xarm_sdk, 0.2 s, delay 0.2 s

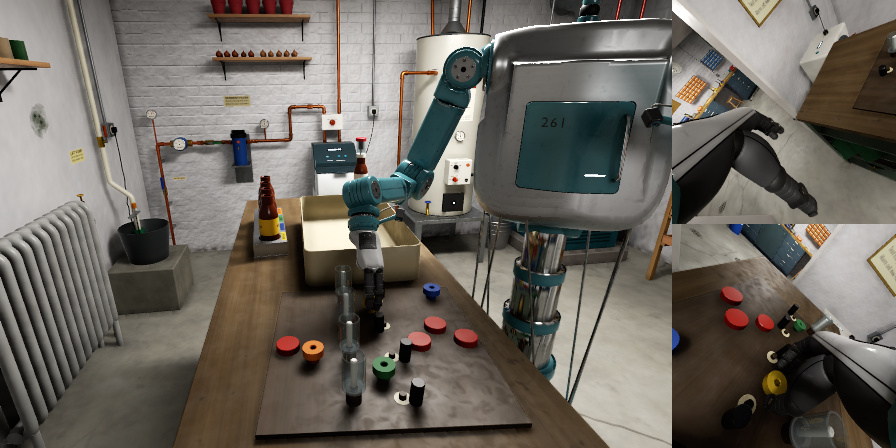R 402 -358 43, 0 0 -100, 93 36 0, 43, tips 15 18 124, 24 77 125, 6 77 125. L 436 129 260, 0 0 -100, -100 0 0, 96, tips 15 12 123, 21 -106 124, 4 -106 125. Base. Camera 1066 -166 453, -87 -35 -34, -37 93 -1
right.set_servo_cartesian([401.6, -357.7, 43.2, 179.9, -0.2, 111.0])
right.set_gripper_position(382)
right.move_thumb(15.3, 18.5, 124.2)
right.move_index(23.6, 76.6, 125.4)
right.move_middle(6.4, 76.7, 125.0)
left.set_servo_cartesian([436.3, 129.3, 259.8, 180.0, 0.0, -90.0])
left.set_gripper_position(850)
left.move_thumb(15.2, 12.0, 123.1)
left.move_index(21.2, -105.7, 124.2)
left.move_middle(4.1, -106.2, 125.3)
base.move(0.0, 0.0, 0.0)

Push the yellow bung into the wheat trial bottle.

right.set_servo_cartesian([401.7, -358.1, 35.9, 179.9, -0.1, 111.0])
right.set_gripper_position(350)
right.move_thumb(15.4, 19.9, 124.1)
right.move_index(24.0, 75.0, 125.3)
right.move_middle(6.3, 73.3, 125.7)
left.set_servo_cartesian([436.4, 129.3, 260.0, 180.0, 0.0, -90.0])
base.move(0.0, 0.1, 0.0)
